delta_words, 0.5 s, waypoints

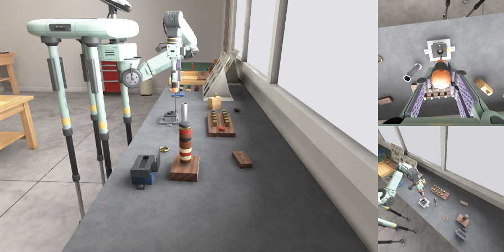R -63 206 1159, 1 100 0, 16 0 99, 31. Base. Camera 417, 0 36 93, 100 0 0

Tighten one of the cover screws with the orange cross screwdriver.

R right 1 down 3 near 2 cw 66 close 9 B500500500
